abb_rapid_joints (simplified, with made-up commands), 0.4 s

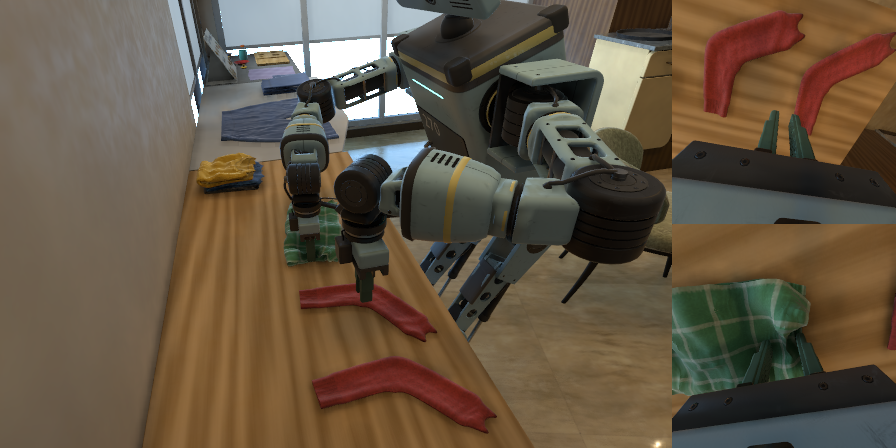R joints 102 -1 -103 75 83 -76 85, 468 64 814, 0 -2 -100, 11 99 -2, 34. L joints 112 74 -91 116 -92 88 -139, 424 386 952, 0 1 -100, 0 100 1, 16. Torso joints 438. Base. Camera 580 904 1445, -18 -82 -55, -97 23 -4
T_ROB_R: MoveAbsJ [102.5,-1.4,-103.3,74.7,82.7,-75.9,84.5], v10, fine, tool0;
T_ROB_R: g_MoveTo 34.1;
T_ROB_L: MoveAbsJ [111.7,74.3,-90.8,115.6,-91.7,88.3,-138.8], v10, fine, tool0;
T_ROB_L: g_MoveTo 15.5;
Set_torso [438.5];
Set_base [0.0,0.0,0.0];

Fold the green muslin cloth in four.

T_ROB_R: MoveAbsJ [102.1,-1.6,-103.5,74.2,82.7,-75.9,84.2], v10, fine, tool0;
T_ROB_R: g_MoveTo 17.5;
T_ROB_L: MoveAbsJ [111.7,74.2,-90.8,115.5,-91.7,88.4,-138.8], v10, fine, tool0;
Set_base [-0.1,-0.1,0.0];
